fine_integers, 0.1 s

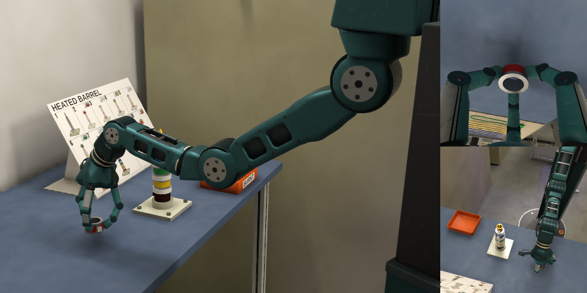R 631 261 54, -7 20 -98, -98 -17 4, 38, tips 0 -27 152, 24 14 152, -24 14 152. Base. Camera -482 811 652, 72 -61 -32, -65 -76 0
63129,26144,5385,-23101,19491,2759,3811,0,-2703,15171,2383,1376,15174,-2383,1376,15155,0,0,0

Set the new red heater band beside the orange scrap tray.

58193,26752,6160,-22124,20616,2755,2319,0,-1621,14747,1009,570,14567,-1031,582,14570,0,0,0
